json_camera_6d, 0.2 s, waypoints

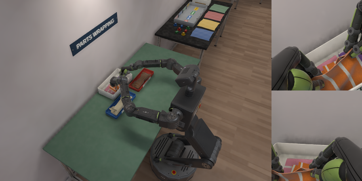R -143 -135 1876, -48 84 27, -75 -55 37, 0, tips 13 40 125, 22 50 126, 3 52 126, -13 46 122, -28 49 109. L -185 -61 1832, -1 46 89, 82 52 -26, 0, tips 14 -37 125, 21 -50 125, 4 -48 126, -12 -47 121, -27 -49 109. Base. Camera 1407, -1 -69 -73
{"right": {"position": [-0.143, -0.135, 1.876], "rotation": [-0.461, 0.022, -0.887, -0.747, -0.550, 0.374], "gripper": 0.000, "thumb": [0.013, 0.040, 0.125], "index": [0.022, 0.050, 0.126], "middle": [0.003, 0.052, 0.126], "ring": [-0.013, 0.046, 0.122], "little": [-0.028, 0.049, 0.109]}, "left": {"position": [-0.185, -0.061, 1.832], "rotation": [0.579, -0.719, 0.385, 0.815, 0.517, -0.261], "gripper": 0.000, "thumb": [0.014, -0.037, 0.125], "index": [0.021, -0.050, 0.125], "middle": [0.004, -0.048, 0.126], "ring": [-0.012, -0.047, 0.121], "little": [-0.027, -0.049, 0.109]}, "base": [0.000, 0.000, 0.000]}

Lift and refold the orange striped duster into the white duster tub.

{"right": {"position": [-0.152, -0.136, 1.884], "rotation": [-0.459, 0.041, -0.888, -0.739, -0.571, 0.356], "gripper": 0.000, "thumb": [0.017, 0.061, 0.118], "index": [0.020, 0.039, 0.122], "middle": [0.004, 0.044, 0.123], "ring": [-0.013, 0.046, 0.122], "little": [-0.028, 0.050, 0.109]}, "left": {"position": [-0.193, -0.063, 1.839], "rotation": [0.584, -0.715, 0.385, 0.811, 0.533, -0.240], "gripper": 0.000, "thumb": [0.016, -0.058, 0.118], "index": [0.020, -0.039, 0.122], "middle": [0.005, -0.042, 0.123], "ring": [-0.012, -0.047, 0.121], "little": [-0.027, -0.049, 0.109]}, "base": [0.000, 0.000, 0.000]}
